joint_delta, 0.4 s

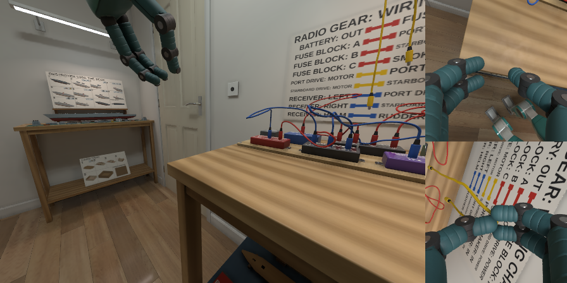R joints 138 74 -56 57 66 -109 20, 605 -449 445, 53 -23 -82, 80 -19 57, 0, tips 0 -8 129, 12 3 130, -12 3 130. L joints 130 83 -80 129 -78 57 -44, 450 83 191, 33 -46 -82, -58 -79 21, 26, tips 0 22 145, 12 -21 146, -12 -21 147. Torso joints 396. Base. Head 0 13. Camera 190 0 124, 98 0 -22, 0 -100 0

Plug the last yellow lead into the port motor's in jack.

Rt500504497i500497499m500496499 L500500500500500500500501t500500500i500500500m500500500 B500500500
